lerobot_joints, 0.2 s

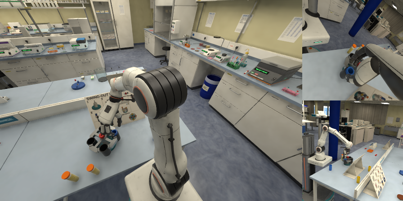R joints -4 10 112 5 95 -158, 440 139 172, -2 1 -100, -50 86 2, 48, tips 22 32 176, 34 102 178, 9 102 178, -14 60 82, -31 58 74. Torso joints 537. Base. Camera 13 116 759, 63 -37 -68, -50 -86 0
{"j1.pos": -3.8, "j2.pos": 10.3, "j3.pos": 112.1, "j4.pos": 5.3, "j5.pos": 94.8, "j6.pos": -157.9, "grip.pos": 35, "thumb_x.pos": 21.6, "thumb_y.pos": 32.2, "thumb_z.pos": 176.4, "index_x.pos": 33.8, "index_y.pos": 101.7, "index_z.pos": 178.2, "middle_x.pos": 8.9, "middle_y.pos": 102.0, "middle_z.pos": 178.0, "ring_x.pos": -14.0, "ring_y.pos": 60.4, "ring_z.pos": 82.0, "little_x.pos": -30.9, "little_y.pos": 58.0, "little_z.pos": 74.1, "t1.pos": 537.4, "forward.pos": 0.0, "left.pos": 0.0, "turn_left.pos": 0.0}

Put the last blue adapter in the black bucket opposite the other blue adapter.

{"j1.pos": 2.6, "j2.pos": 4.4, "j3.pos": 118.2, "j4.pos": 5.6, "j5.pos": 94.4, "j6.pos": -157.5, "grip.pos": 39, "thumb_x.pos": 21.7, "thumb_y.pos": 29.3, "thumb_z.pos": 176.4, "index_x.pos": 33.8, "index_y.pos": 104.5, "index_z.pos": 178.2, "middle_x.pos": 8.9, "middle_y.pos": 104.3, "middle_z.pos": 178.0, "ring_x.pos": -14.1, "ring_y.pos": 56.8, "ring_z.pos": 89.4, "little_x.pos": -30.5, "little_y.pos": 56.2, "little_z.pos": 80.6, "t1.pos": 537.3, "forward.pos": -0.2, "left.pos": 0.0, "turn_left.pos": 0.0}
